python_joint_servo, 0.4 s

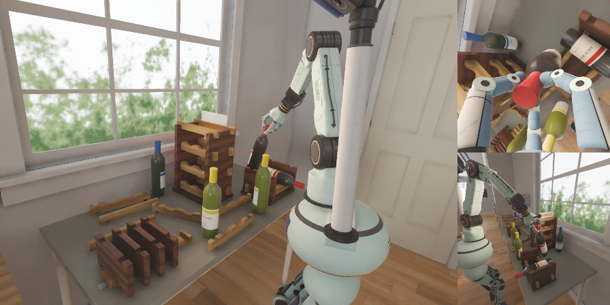R joints 62 17 110 52 38 95, 345 -428 370, 53 -13 -83, -81 20 -55, 24, tips 0 -20 145, 17 9 144, -17 11 144. Torso joints 303. Base. Camera -43 894 663, 39 -87 -30, -90 -43 7
arm.servo_j([1.082, 0.296, 1.913, 0.906, 0.659, 1.650])
arm.gripper.move(0.024)
arm.move_thumb(0.000, -0.020, 0.145)
arm.move_index(0.017, 0.009, 0.144)
arm.move_middle(-0.017, 0.011, 0.144)
torso.move(0.303)
base.move(0.000, 0.000, 0.000)

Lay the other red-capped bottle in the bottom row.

arm.servo_j([1.085, 0.323, 1.973, 1.060, 0.600, 1.499])
arm.gripper.move(0.009)
arm.move_thumb(-0.001, 0.001, 0.132)
arm.move_index(-0.002, -0.003, 0.132)
arm.move_middle(0.005, -0.006, 0.129)
